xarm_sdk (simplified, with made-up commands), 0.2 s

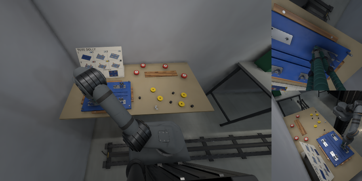R 384 453 42, 0 -1 -100, -93 37 -1, 21. Base. Camera 11 165 734, 56 -4 -83, -6 -100 0
arm.set_servo_cartesian([383.7, 453.0, 41.9, -179.6, -0.4, -111.5])
arm.set_gripper_position(139)
base.move(0.0, 0.0, 0.0)

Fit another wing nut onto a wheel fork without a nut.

arm.set_servo_cartesian([383.4, 451.9, 41.1, -179.6, -0.4, -118.1])
arm.set_gripper_position(274)
